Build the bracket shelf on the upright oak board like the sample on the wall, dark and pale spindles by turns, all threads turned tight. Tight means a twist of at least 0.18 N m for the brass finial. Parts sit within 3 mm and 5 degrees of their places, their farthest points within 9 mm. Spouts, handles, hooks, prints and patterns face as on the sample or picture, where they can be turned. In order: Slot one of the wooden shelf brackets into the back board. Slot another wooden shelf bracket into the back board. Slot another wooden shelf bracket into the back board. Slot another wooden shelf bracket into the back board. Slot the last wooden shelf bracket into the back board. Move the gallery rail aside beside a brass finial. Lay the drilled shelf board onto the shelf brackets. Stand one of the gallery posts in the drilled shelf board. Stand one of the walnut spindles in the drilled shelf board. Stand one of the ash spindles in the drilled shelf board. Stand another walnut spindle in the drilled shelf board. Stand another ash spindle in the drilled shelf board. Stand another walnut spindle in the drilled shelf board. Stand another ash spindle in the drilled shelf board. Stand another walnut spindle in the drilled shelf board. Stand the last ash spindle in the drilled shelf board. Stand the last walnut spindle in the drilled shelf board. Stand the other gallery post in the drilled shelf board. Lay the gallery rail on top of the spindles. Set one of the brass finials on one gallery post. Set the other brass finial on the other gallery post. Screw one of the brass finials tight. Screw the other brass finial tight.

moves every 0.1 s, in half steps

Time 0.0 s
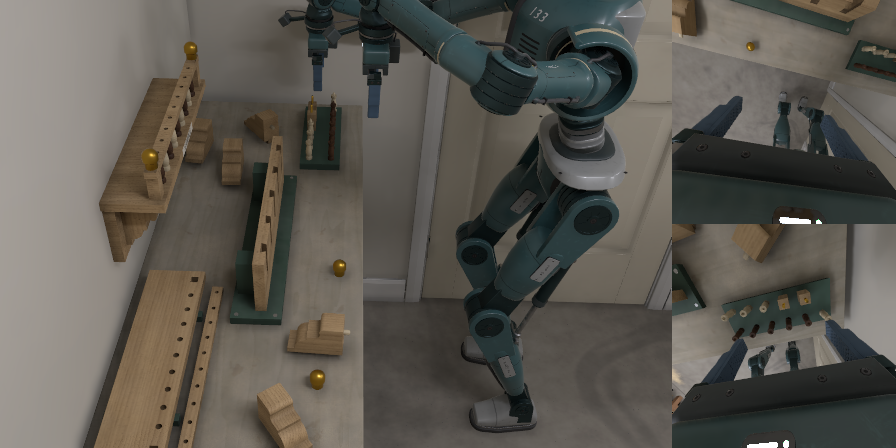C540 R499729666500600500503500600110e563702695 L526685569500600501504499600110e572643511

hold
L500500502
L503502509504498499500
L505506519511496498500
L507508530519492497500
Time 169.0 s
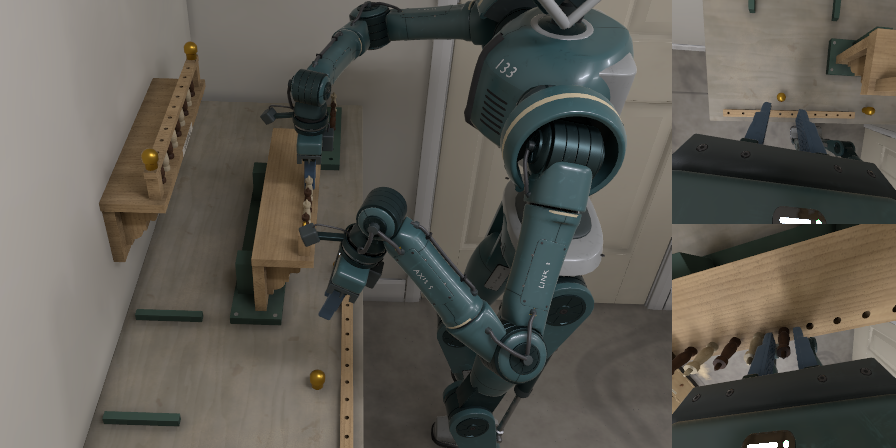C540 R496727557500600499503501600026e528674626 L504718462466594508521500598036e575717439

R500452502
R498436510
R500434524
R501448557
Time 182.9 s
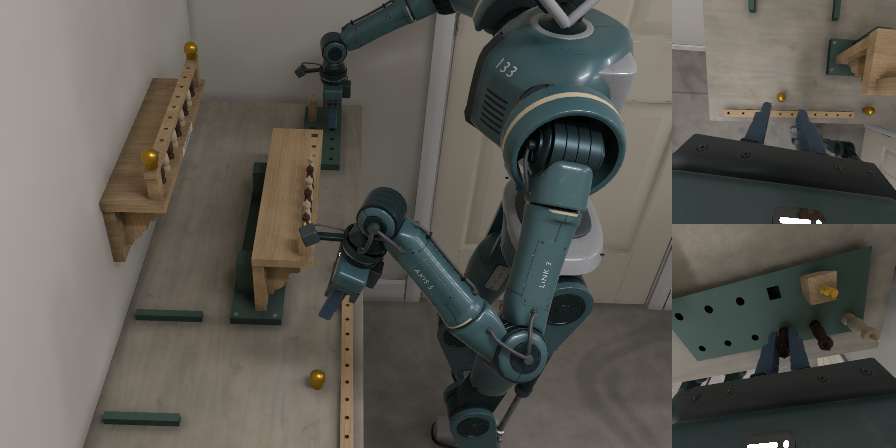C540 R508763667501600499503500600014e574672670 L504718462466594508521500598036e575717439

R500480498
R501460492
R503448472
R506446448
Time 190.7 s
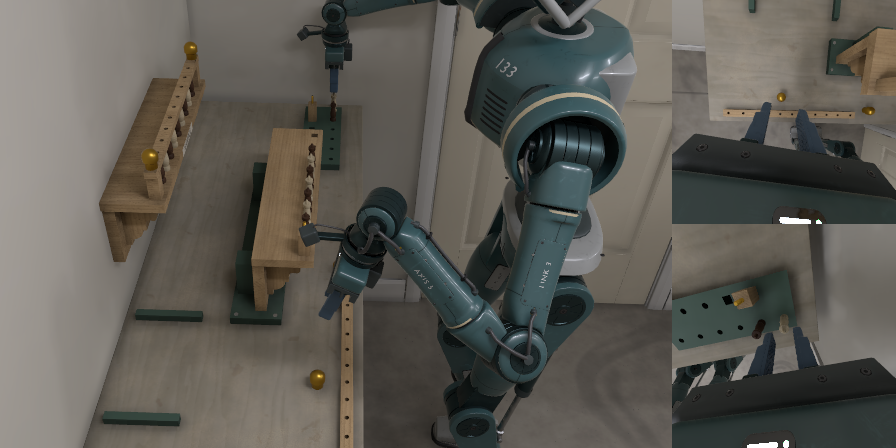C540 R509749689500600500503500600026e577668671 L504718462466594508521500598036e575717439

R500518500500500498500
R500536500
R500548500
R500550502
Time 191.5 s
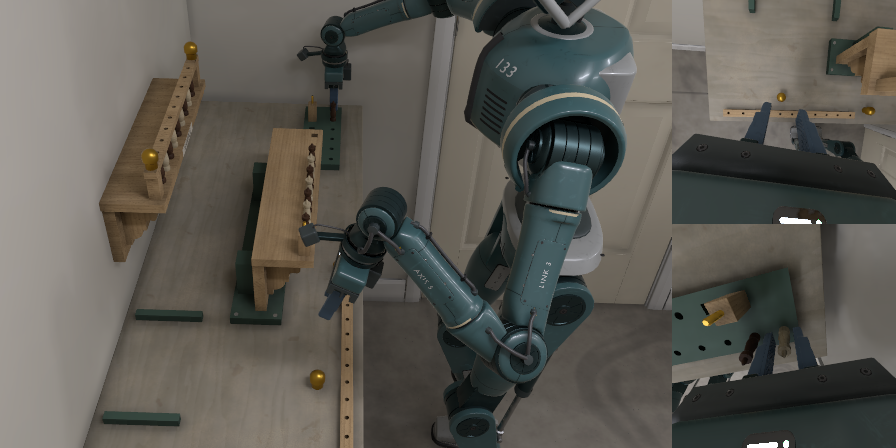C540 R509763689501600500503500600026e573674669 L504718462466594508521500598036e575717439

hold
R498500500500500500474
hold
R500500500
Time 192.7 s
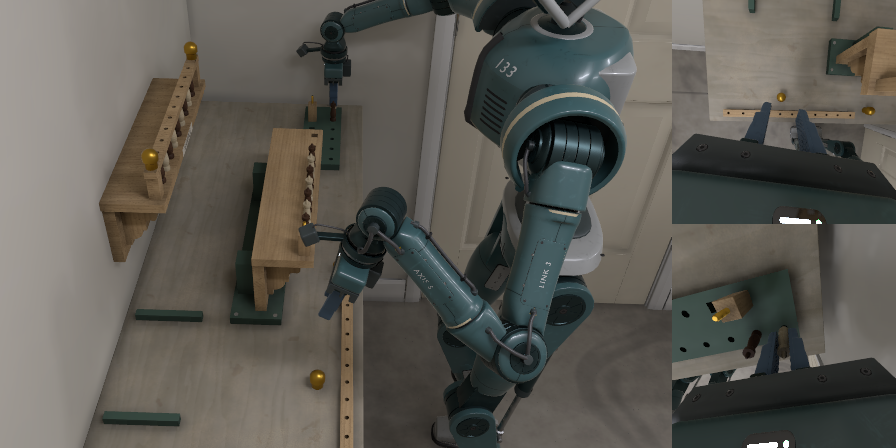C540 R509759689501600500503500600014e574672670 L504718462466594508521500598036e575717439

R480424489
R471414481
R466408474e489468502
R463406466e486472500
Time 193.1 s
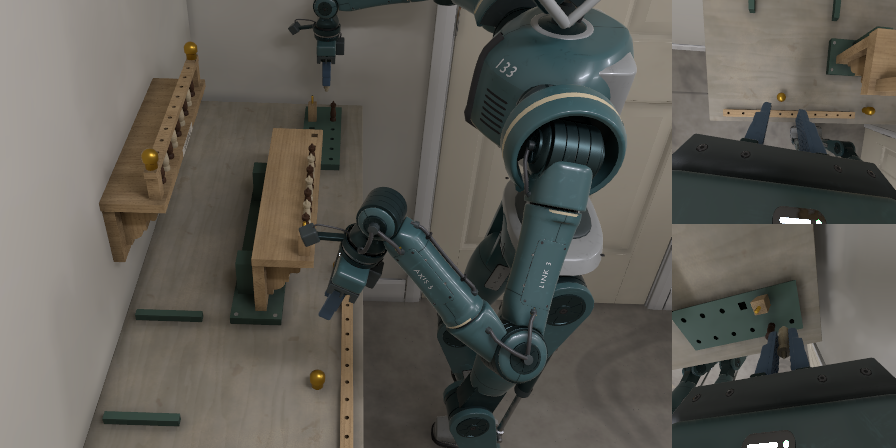C540 R503741685501600500503500600014e574667671 L504718462466594508521500598036e575717439

R464408460
R465414452
R465416444
R464424433
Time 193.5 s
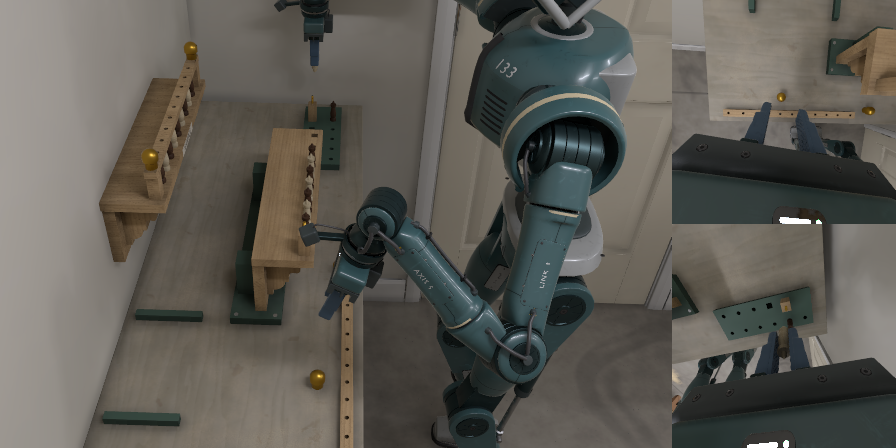C540 R495721675501600500503500600014e570663670 L504718462466594508521500598036e574717439

R466432425
R469444418
R473454408
R477466403e462492482
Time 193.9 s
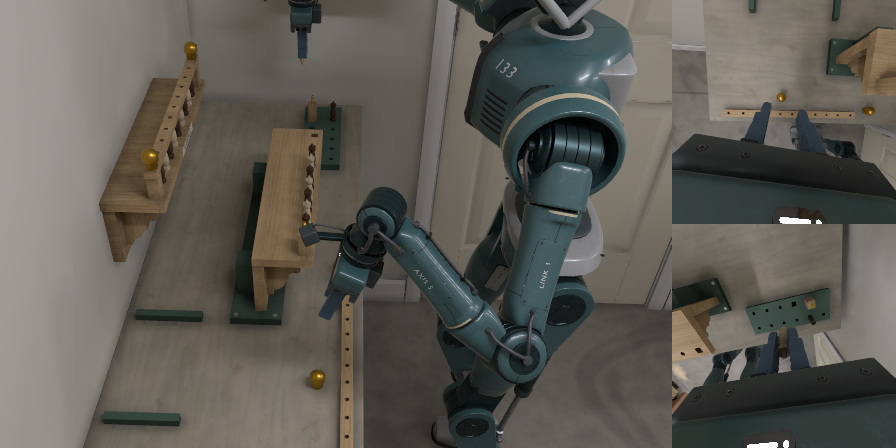C540 R489709658501600500503500600014e563661667 L504718462466594508521500598036e574717439

R480476399e461494479
R483488396e459498477
R485496394e460500475
R489500393
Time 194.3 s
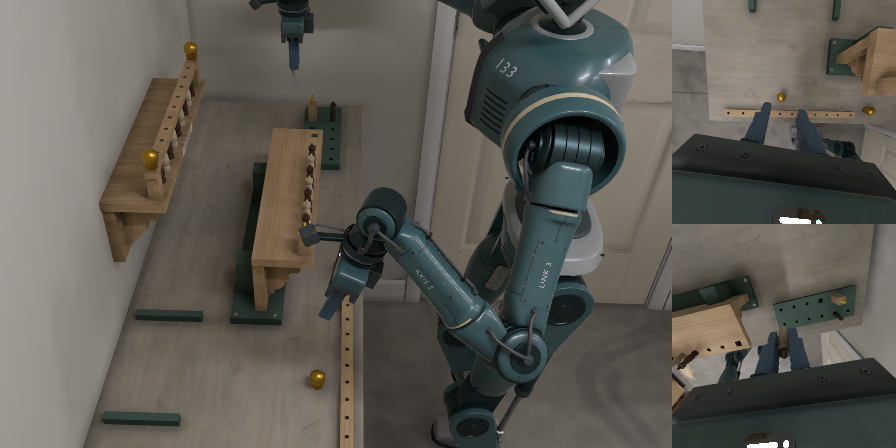C540 R485705635501600500503500600014e554660662 L504718462466594508521500598036e575717439

R493504393
R497508394
R501512395
R509518396
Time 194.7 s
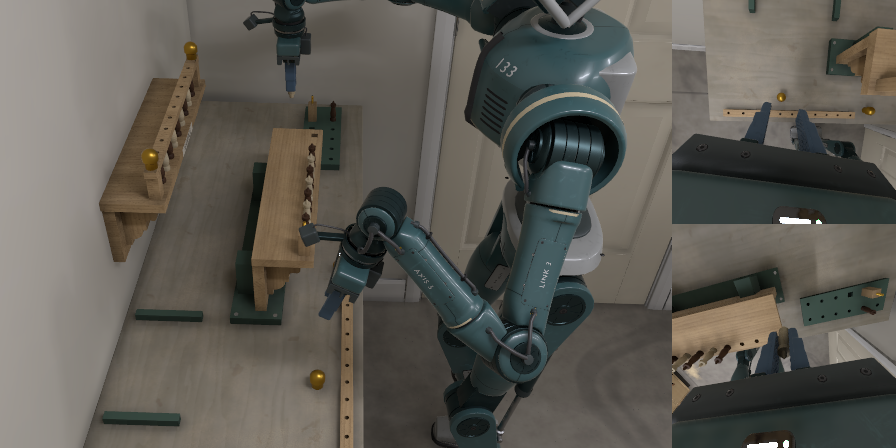C540 R485707612501600500503500600014e545662655 L504718462466594508521500598036e575717439

R517522397e469508468
R530528404
R539534413
R543540434
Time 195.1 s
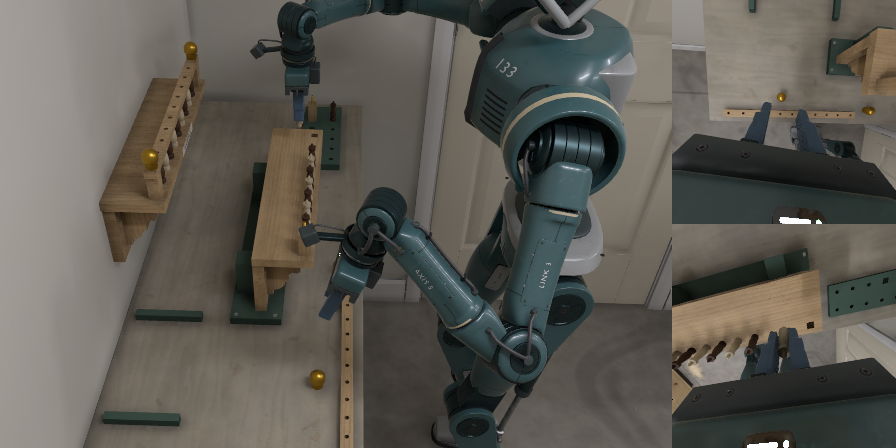C540 R491713591501600500503500600014e539665648 L504718462466594508521500598036e575717439

R542540456
R528536476
R511532492
R502522498
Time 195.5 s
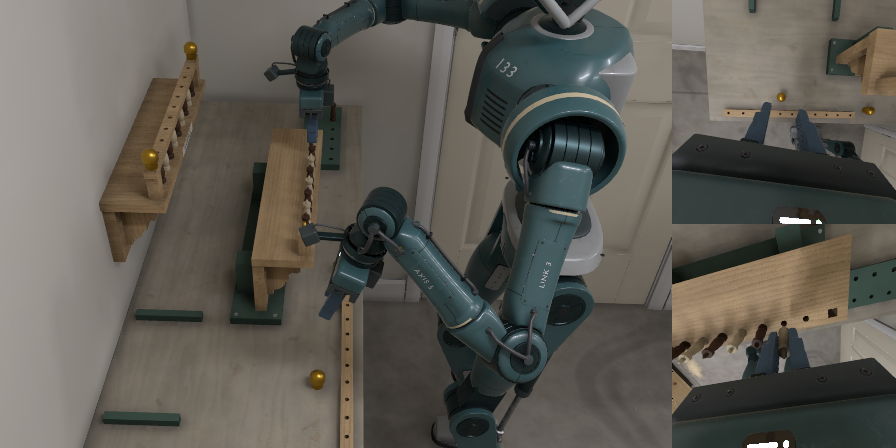C540 R497721585501600500503500600014e539669647 L504718462466594508521500598036e575717439

R500512500
hold
hold
R500500502
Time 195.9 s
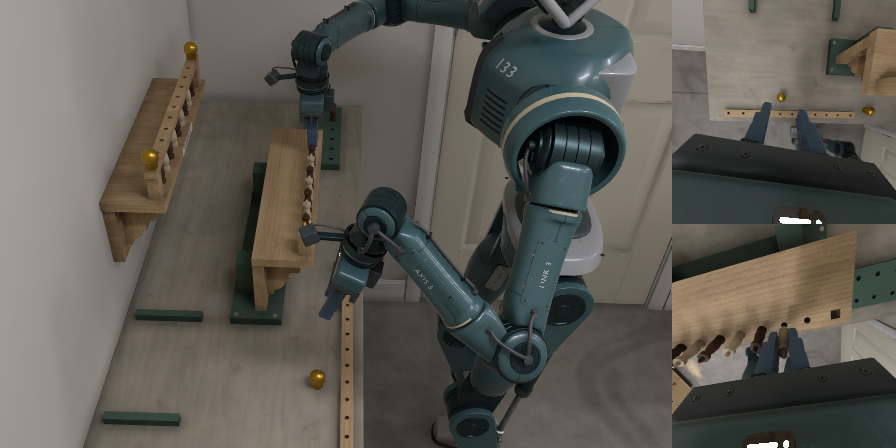C540 R497722585501600500503500600014e540670647 L504718462466594508521500598036e575717439

hold
hold
hold
R500508500
R500516500
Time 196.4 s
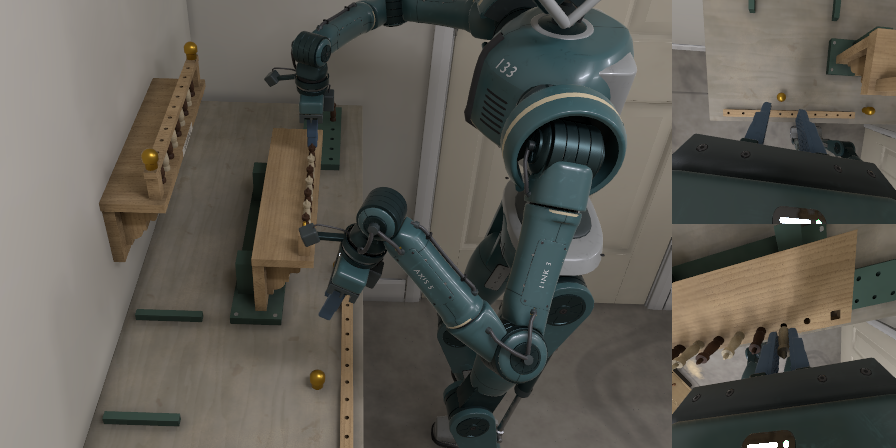C540 R497723585501600500503500600014e540670647 L504718462466594508521500598036e575717439

R500520500
R500520500
R500522500
R500524500
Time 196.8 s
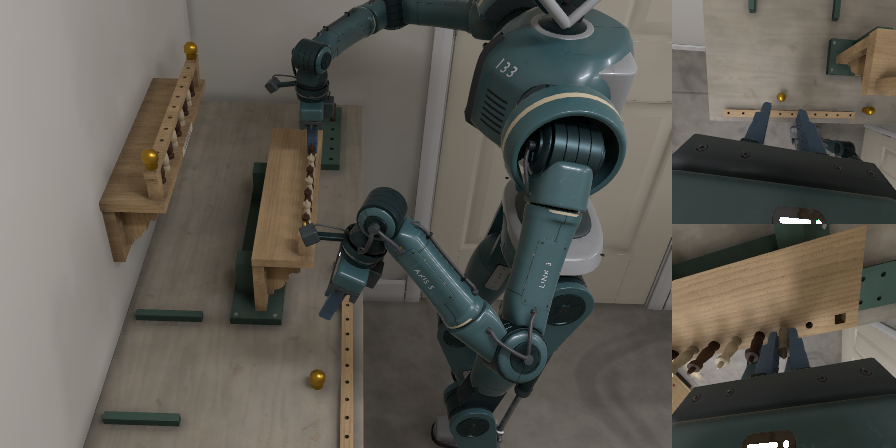C540 R497727585501600500503500600014e540672647 L504717462466594508521500598036e575717439

R500520502
hold
hold
R500508500
R500504500500500500512
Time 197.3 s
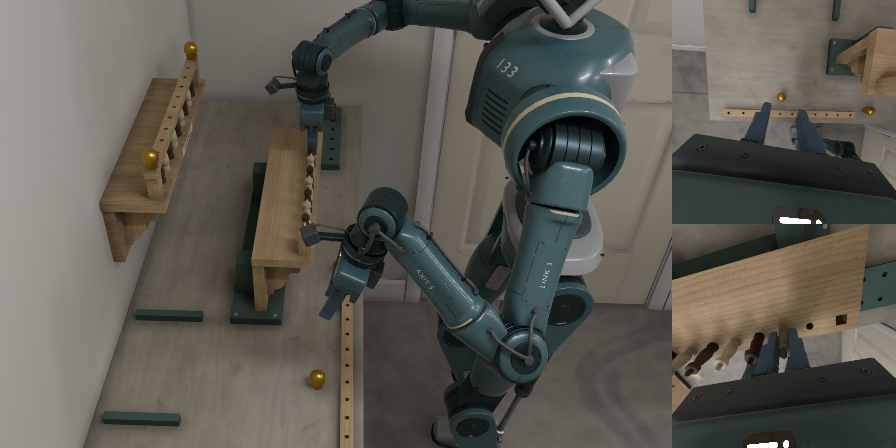C540 R497728585501600500503500600014e540673647 L504718462465594508521500598036e575717439

R500502500
hold
hold
hold
hold
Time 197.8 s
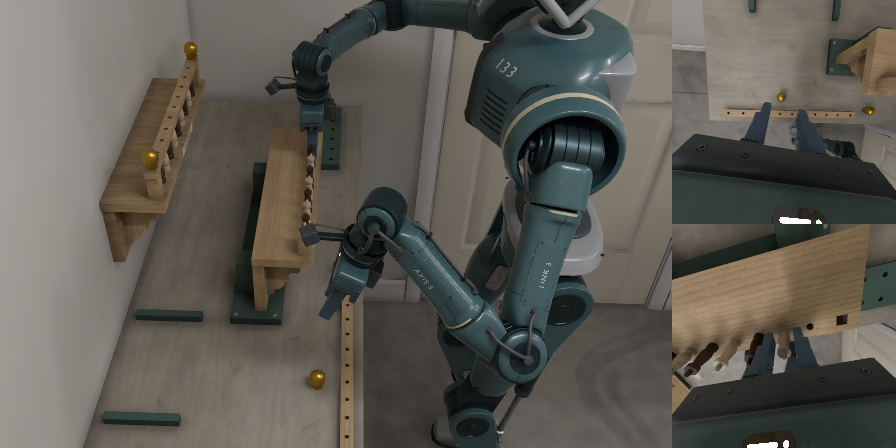C540 R497728585501600500503500600026e540673647 L504718462466594508521500598036e575717439

R500478500
R500456500e494472501
R501438506e497466506
R503434519
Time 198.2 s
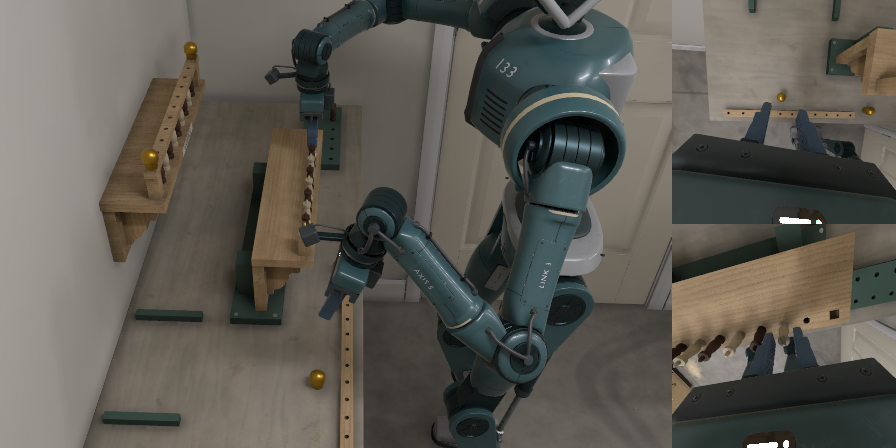C540 R497720586500600500503500600026e540668648 L504718462466594508521500598036e575717439

R508446552
R511466583
R514488600
R515506604
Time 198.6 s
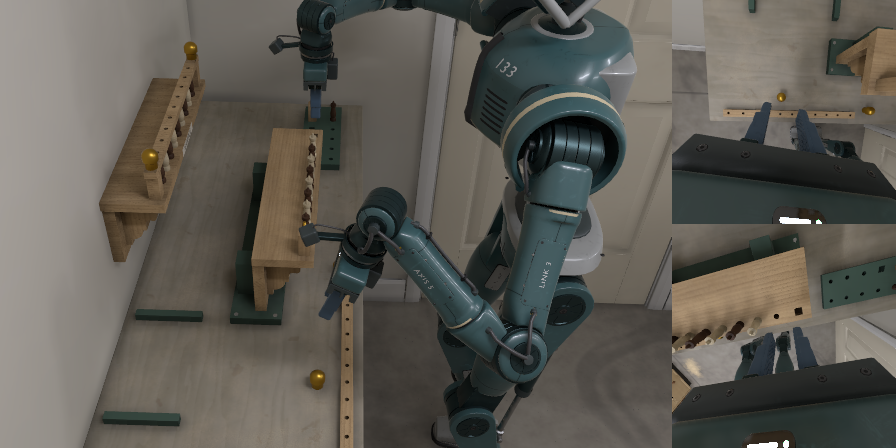C540 R499712601500600500503500600026e549665657 L504718462466594508521500598036e575717439

R513520604
R514526602
R514532600
R512536599
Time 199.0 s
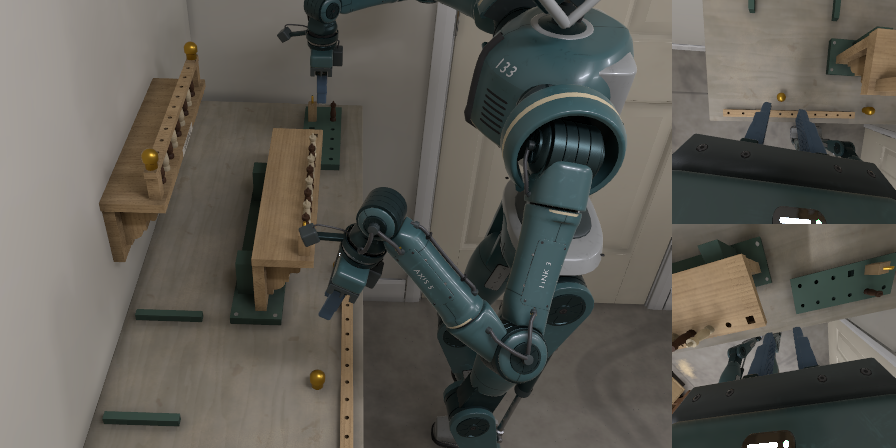C540 R502717623500600499503501600026e563665667 L504718462466594508521500598036e575717439

R512538599
R512540597
R513542595e542492515
R513544595e537494512
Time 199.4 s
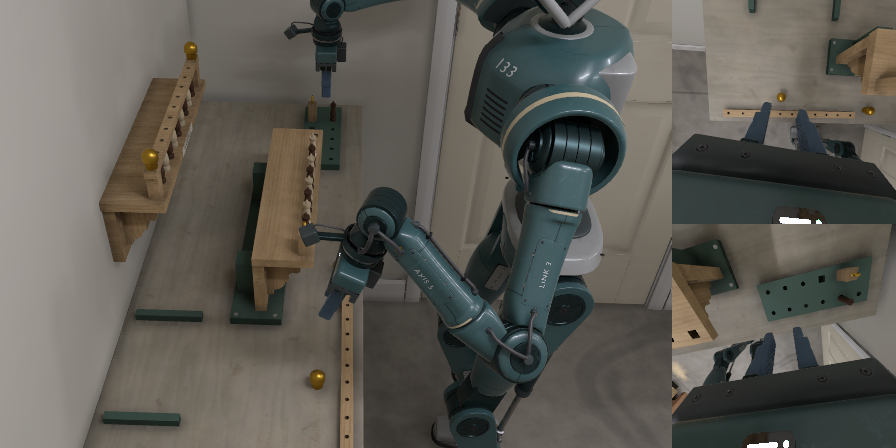C540 R504726644501600499503501600026e574664671 L504717462466594508521500598036e575717439

R513544595e529498509
R515546596e525502506
R513546593e517500505
R514548589
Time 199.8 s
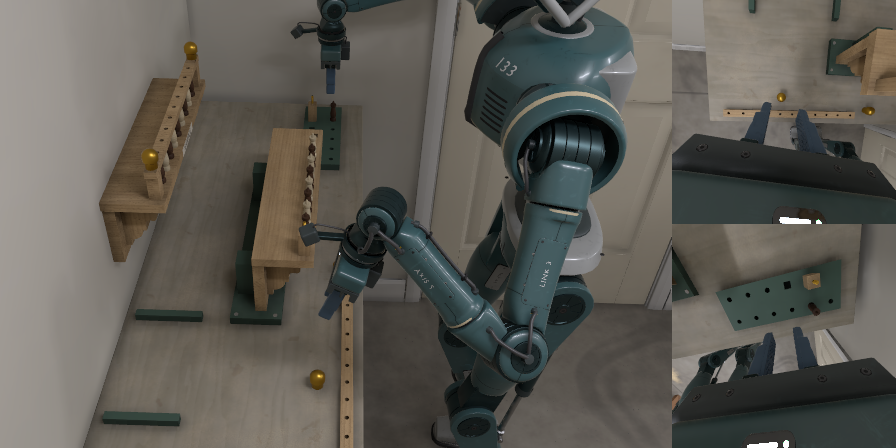C540 R507736665501600499503501600026e580664673 L504718462466594508521500598036e575717439

R510548577
R507548558
R503546533
R502538512
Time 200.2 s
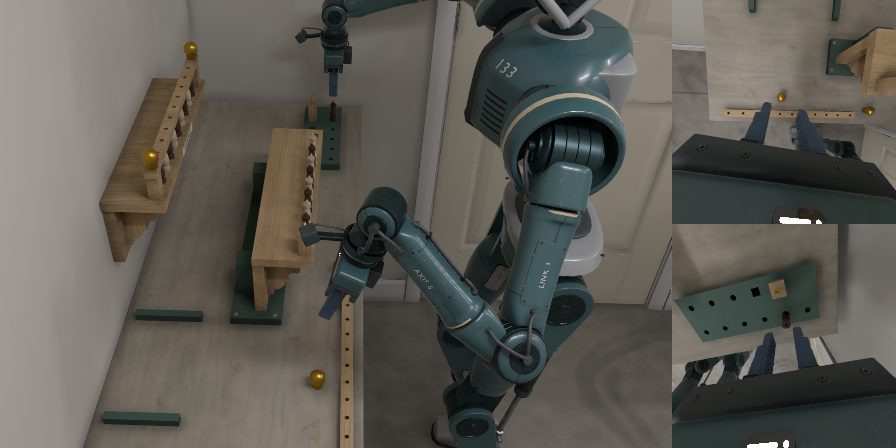C540 R509746678500600499503501600026e579666672 L504717462466594508521500598036e574717439

R502522502
hold
hold
hold
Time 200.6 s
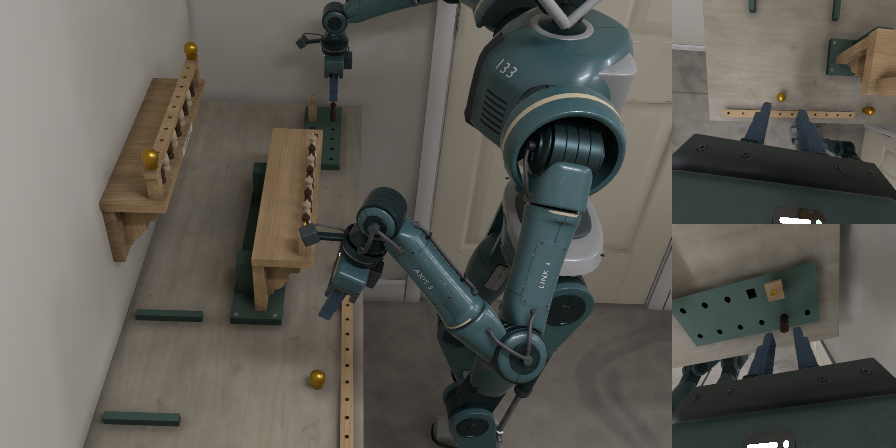C540 R509749678500600499503501600026e579667672 L504718462466594508521500598036e575717439

R498518500
R500538500
R500550500
R500550500
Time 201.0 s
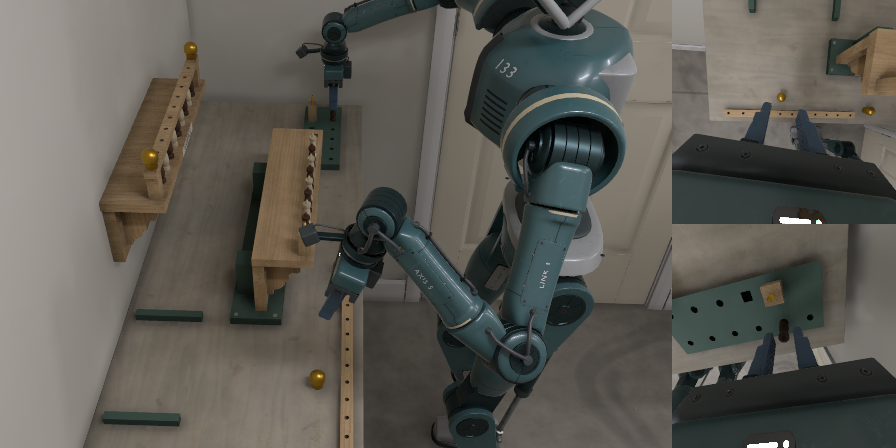C540 R509757678500600499503501600026e577669671 L504718462466594508521500598036e575717439

R500544498
R500536500
R500520500
hold
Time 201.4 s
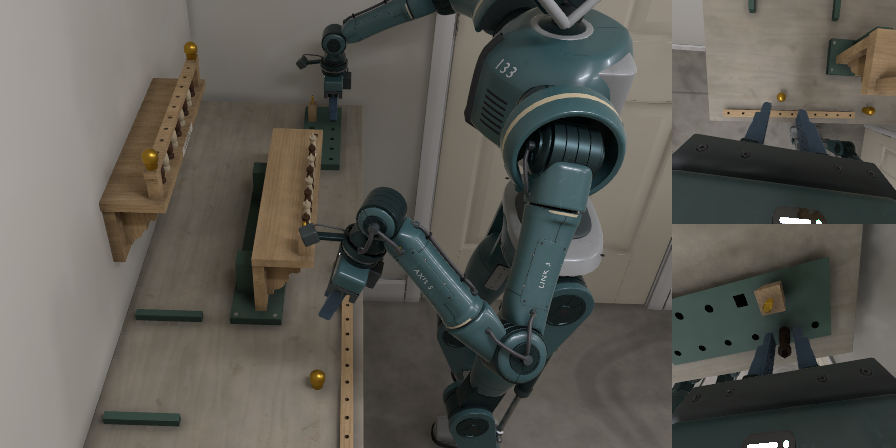C540 R509763678500600499503501600026e575673670 L504718462466594508521500598036e575717439

R500500500
R500500500500500500474
hold
hold
hold
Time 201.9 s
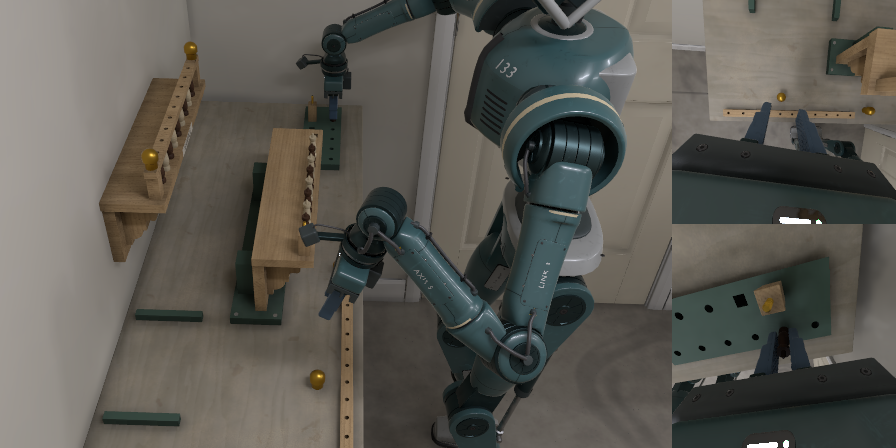C540 R509763678500600499503501600015e575673670 L504718462466594508521500598036e575717439

hold
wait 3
R498480498
R499458494
R496444473
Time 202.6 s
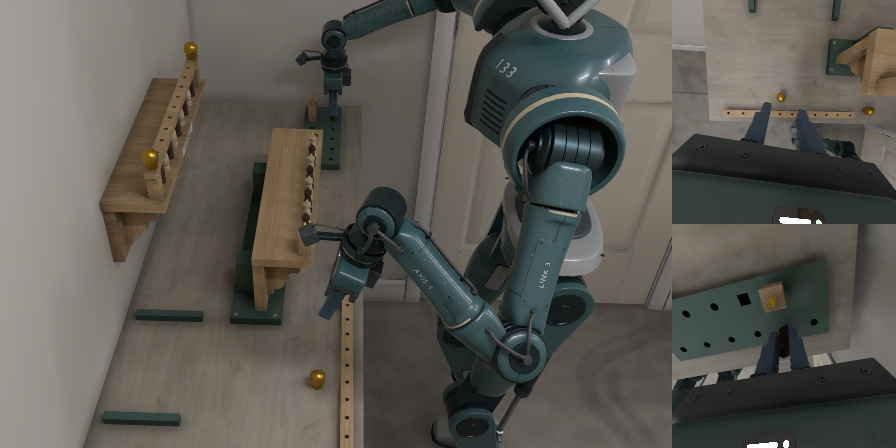C540 R508759677500600499503501600014e576671670 L504718462466594508521500598036e575717439

R494444450
R489440431
R489438419
R488436413
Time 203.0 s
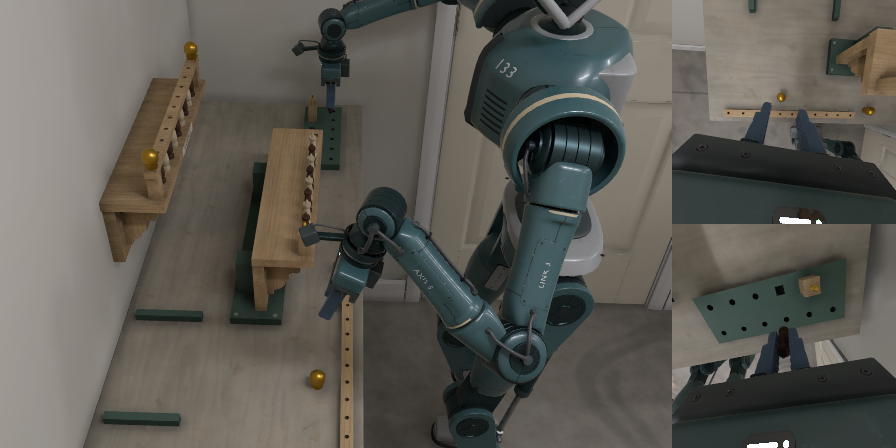C540 R507746664500600500503500600014e578667672 L504718462466594508521500598036e575717439

R488438413e484486497
R486440411
R486440411
R487442409
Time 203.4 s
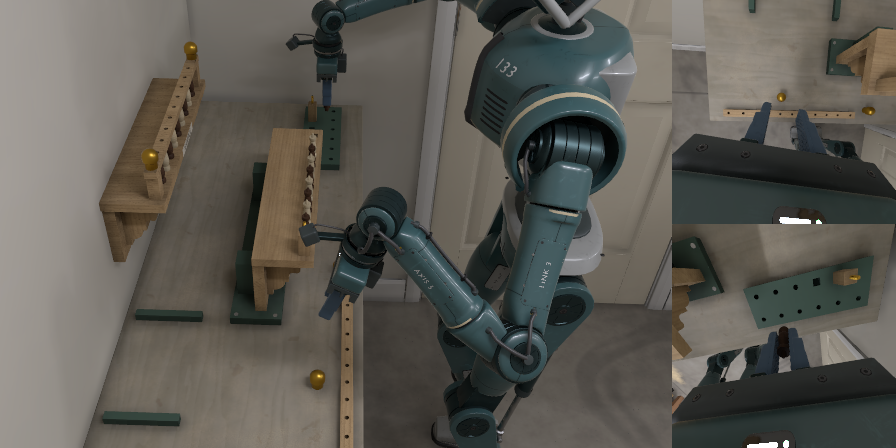C540 R504733644500600500503500600014e574665671 L504718462466594508521500598036e575717439

R487442409
R487446407
R487448407
R485454404e442494472
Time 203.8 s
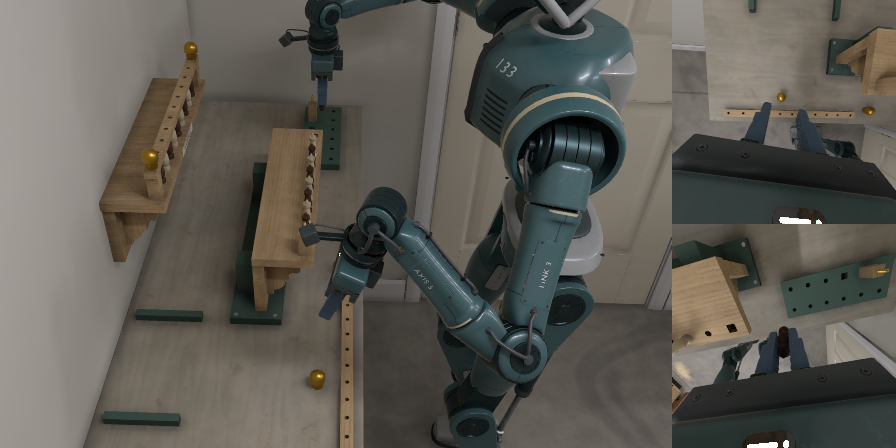C540 R501720624501600500503500600014e564665667 L504718462466594508521500598036e575717439

R486458400e433492463
R484470398e434498459
R486486400e436502455
R489510419
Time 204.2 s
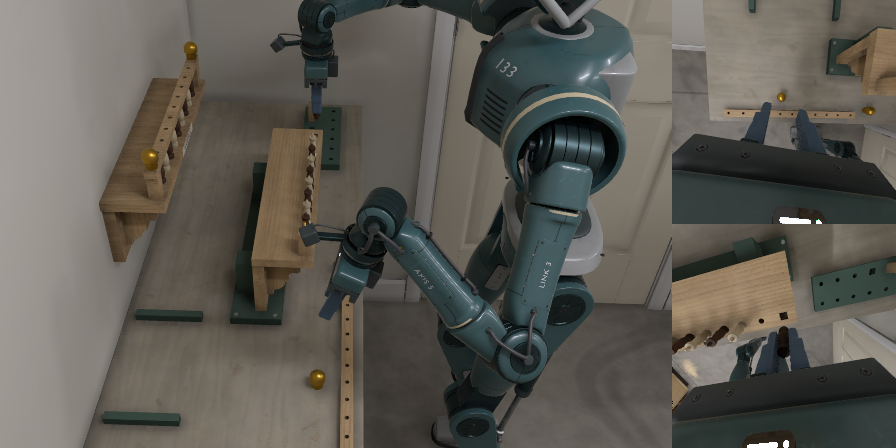C540 R499714605501600500503500600014e550665658 L504718462466594508521500598036e575717439

R491528442
R495536469
R498534488
R500524498
